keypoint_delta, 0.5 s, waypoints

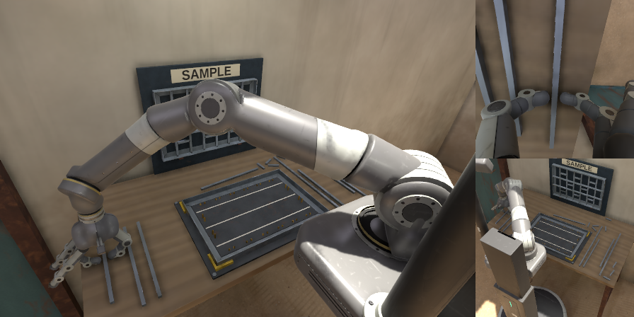R -375 677 488, -4 100 -2, -86 -5 -50, 17, tips 0 -21 157, 30 125 157, 0 19 160, -30 124 158. Base. Camera 680, 2 53 85, 100 -3 0

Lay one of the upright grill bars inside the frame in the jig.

R500504500492499495508499505t500504501i500500500m500495500r500501499 B500500500
